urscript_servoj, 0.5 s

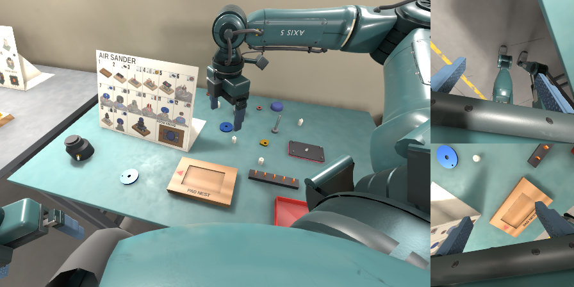R joints 109 59 -103 113 -80 89 -40, 417 -255 215, 0 0 -100, -100 -5 0, 99. L joints 103 58 -107 135 -89 81 -104, 318 201 153, -1 0 -100, 0 -100 0, 110. Torso joints 458. Base. Head -30 48. Camera 98 -39 524, 58 -33 -74, -50 -87 0
servoj([1.8985, 1.0224, -1.8062, 1.9721, -1.4020, 1.5461, -0.6979]) # right
rq_move(25) # right
servoj([1.7971, 1.0151, -1.8667, 2.3534, -1.5513, 1.4179, -1.8217]) # left
rq_move(0) # left
set_torso([0.458])
set_base([0.000, 0.000, 0.0000])
set_head([-0.5237, 0.8383])

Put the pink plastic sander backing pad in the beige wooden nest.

servoj([1.8034, 1.3062, -1.8724, 2.0623, -1.5593, 1.4720, -0.6361]) # right
rq_move(35) # right
set_base([0.000, 0.000, -0.0001])
